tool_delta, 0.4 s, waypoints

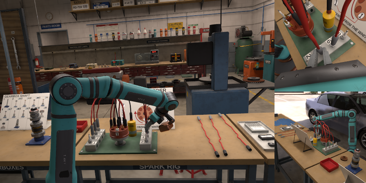R 28 486 1171, -56 76 34, 52 0 86, 17. Base. Camera 598, -2 22 97, 100 7 0

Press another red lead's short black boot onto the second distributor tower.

R501500496500500500515 B500500500
